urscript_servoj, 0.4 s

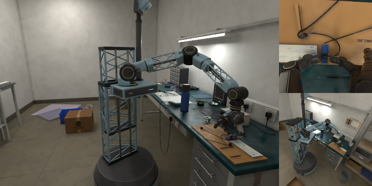R joints -56 73 -56 84 -113 -60 11, 761 310 35, 0 1 -100, -89 46 0, 24, tips 0 -25 158, 30 118 162, 0 22 160, -30 118 162. Torso joints 511. Base. Camera 1114 -715 548, -76 60 -25, 62 78 0
servoj([-0.9854, 1.2703, -0.9844, 1.4700, -1.9752, -1.0528, 0.1894])
rq_move(215)
set_thumb([0.000, -0.025, 0.158])
set_index([0.030, 0.118, 0.162])
set_middle([0.000, 0.022, 0.160])
set_ring([-0.030, 0.118, 0.162])
set_torso([0.511])
set_base([0.000, 0.000, 0.0000])

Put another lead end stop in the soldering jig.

servoj([-0.9887, 1.2609, -0.9905, 1.4731, -1.9817, -1.0595, 0.1915])
set_thumb([0.000, -0.025, 0.159])
set_index([0.030, 0.124, 0.157])
set_middle([0.000, 0.023, 0.160])
set_ring([-0.030, 0.124, 0.157])
